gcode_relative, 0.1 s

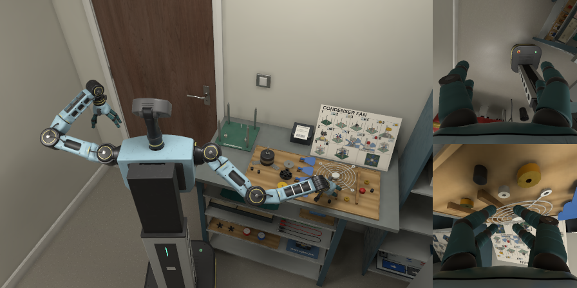R 98 -839 63, 49 -51 -71, 73 69 0, 26, tips 18 -21 132, 19 21 131, -19 21 131, -19 -21 131. L 338 321 314, 0 0 -100, 0 -100 0, 112, tips 19 66 131, 19 -66 131, -19 -66 131, -19 66 131. Base. Camera -1043 -315 1457, 73 3 -69, 1 -100 -4

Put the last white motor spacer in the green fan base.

T1 G91 G1 X0.1 Y0.7 Z-6.6 A0.0 B0.0 C0.0 S26.2
